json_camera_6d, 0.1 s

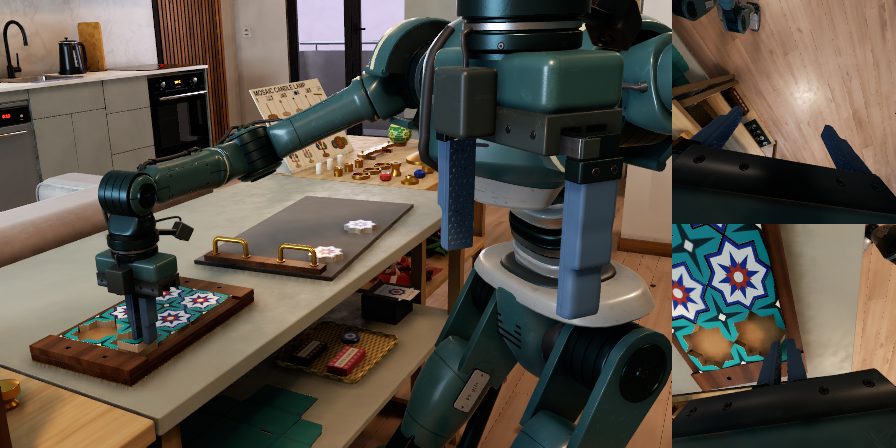R -278 157 985, 2 96 29, 90 11 -42, 9. L 104 20 406, 3 96 29, 36 26 -89, 110. Base. Camera 479, -3 -96 -29
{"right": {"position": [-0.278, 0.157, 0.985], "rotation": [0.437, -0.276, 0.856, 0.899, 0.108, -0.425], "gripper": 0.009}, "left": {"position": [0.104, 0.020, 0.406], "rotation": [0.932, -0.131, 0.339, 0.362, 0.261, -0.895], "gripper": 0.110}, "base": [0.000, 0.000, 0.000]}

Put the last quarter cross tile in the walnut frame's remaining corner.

{"right": {"position": [-0.279, 0.162, 0.986], "rotation": [0.438, -0.275, 0.856, 0.899, 0.100, -0.427], "gripper": 0.007}, "left": {"position": [0.104, 0.020, 0.406], "rotation": [0.932, -0.131, 0.339, 0.362, 0.261, -0.895], "gripper": 0.110}, "base": [0.000, 0.000, 0.000]}
